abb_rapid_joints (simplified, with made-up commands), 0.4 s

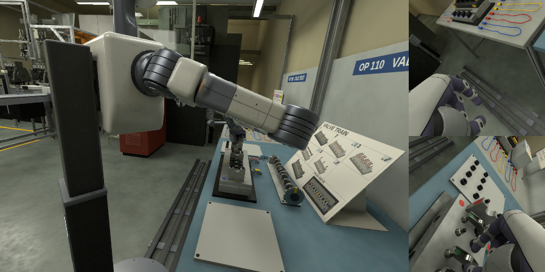R joints 63 49 -83 120 33 -62 38, 514 -134 964, 18 -17 -97, 79 61 4, 8, tips 15 31 125, 16 63 126, 7 45 66, -10 41 59, -22 41 54. L joints 74 78 -69 110 60 -72 52, 545 420 1103, 0 0 -100, -95 -30 0, 0, tips 16 -48 121, 21 -80 125, 6 -43 74, -10 -40 66, -22 -39 59. Torso joints 782. Base. Camera -187 -659 1270, 65 71 -28, 75 -66 7
T_ROB_R: MoveAbsJ [62.9,49.5,-82.9,120.3,33.5,-62.3,37.5], v10, fine, tool0;
T_ROB_R: g_MoveTo 7.9;
T_ROB_R: Set_thumb [14.8,31.0,124.5];
T_ROB_R: Set_index [15.9,63.1,126.0];
T_ROB_R: Set_middle [6.8,44.8,66.3];
T_ROB_R: Set_ring [-9.8,41.0,59.4];
T_ROB_R: Set_little [-21.8,40.5,53.8];
T_ROB_L: MoveAbsJ [74.1,77.7,-69.2,110.0,60.3,-71.9,51.9], v10, fine, tool0;
T_ROB_L: g_MoveTo 0.0;
T_ROB_L: Set_thumb [16.4,-47.7,121.0];
T_ROB_L: Set_index [21.0,-80.5,125.1];
T_ROB_L: Set_middle [6.0,-43.2,74.5];
T_ROB_L: Set_ring [-9.9,-40.0,65.7];
T_ROB_L: Set_little [-21.6,-38.7,59.1];
Set_torso [782.0];
Set_base [0.0,0.0,0.0];

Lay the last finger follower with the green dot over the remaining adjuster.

T_ROB_R: MoveAbsJ [64.8,49.7,-83.8,120.8,34.7,-62.7,38.0], v20, fine, tool0;
T_ROB_R: g_MoveTo 6.7;
T_ROB_R: Set_thumb [14.9,30.7,124.5];
T_ROB_R: Set_index [14.9,62.1,126.0];
T_ROB_R: Set_middle [6.3,42.8,71.5];
T_ROB_R: Set_ring [-9.7,39.0,63.0];
T_ROB_R: Set_little [-21.8,40.1,56.8];
T_ROB_L: MoveAbsJ [74.2,77.7,-69.1,109.9,60.4,-72.0,51.9], v10, fine, tool0;
T_ROB_L: Set_thumb [16.5,-47.5,121.1];
T_ROB_L: Set_middle [6.0,-43.2,74.6];
T_ROB_L: Set_ring [-9.9,-40.0,65.8];
T_ROB_L: Set_little [-21.4,-38.7,59.1];
Set_torso [781.1];
Set_base [0.1,0.0,0.0];
